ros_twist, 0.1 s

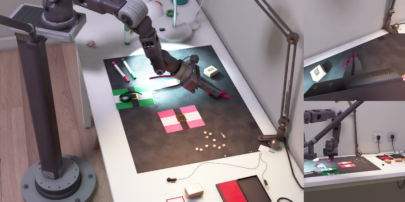R 696 24 24, 77 24 -59, 29 -96 0, 5. Camera 834 -1401 1225, -19 72 -66, 96 27 2

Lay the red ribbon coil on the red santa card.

twist: {linear: {x: -0.040, y: -0.045, z: 0.129}, angular: {x: 0.00, y: -0.01, z: -0.17}}
gripper: {position: 0.007}
